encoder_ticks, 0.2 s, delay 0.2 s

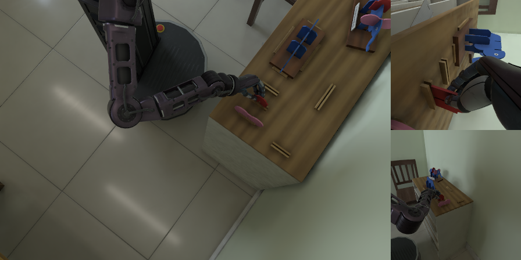R joints 35 61 -60 117 32 -31 -26, 502 -169 852, 72 -15 -68, 21 98 0, 2, tips 13 31 105, 18 45 105, 3 45 105, -11 43 102, -24 42 91. Torso joints 646. Base. Camera 450 -574 1948, -7 19 -98, 91 41 1
2450,2743,1370,3378,2408,1697,1747,2,13,31,105,18,45,105,3,45,105,-11,43,102,-24,42,91,646,0,0,2048

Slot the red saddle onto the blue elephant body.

2485,2761,1374,3410,2446,1666,1744,0,13,34,104,18,44,105,3,45,105,-11,42,102,-24,42,91,646,0,0,2048
